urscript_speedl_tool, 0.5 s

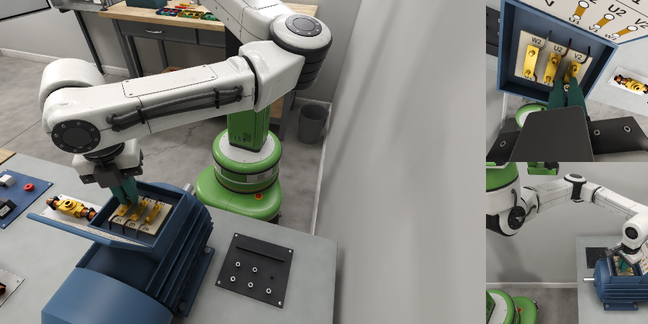R -225 404 305, 0 100 0, -97 0 -24, 9. Base. Camera 664, 0 71 70, 100 0 0

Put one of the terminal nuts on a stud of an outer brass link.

speedl(in_tool([0.000, -0.001, 0.000, 0.00, -0.01, 2.19]), a=5)
rq_move(255)
set_base([0.000, 0.000, 0.000])
